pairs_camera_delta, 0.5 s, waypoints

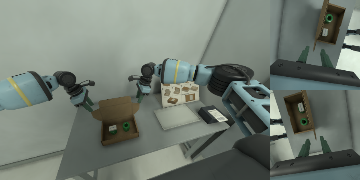R 23 57 594, -25 80 55, -24 -60 76, 34. L -264 101 538, 25 73 64, 25 59 -77, 39. Base. Head -15 37. Camera 627, 0 -79 -61

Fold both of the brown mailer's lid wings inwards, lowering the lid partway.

R: position x=-11 y=+40 z=+20 rotation rx=+0.2 ry=+6.1 rz=+4.8 grip=-22 | L: position x=+13 y=+37 z=+25 rotation rx=+0.2 ry=-6.2 rz=-4.7 grip=-27 | base forward=+0 left=+0 turn_left=+0.0 | head pan=+0.1 tilt=+0.0
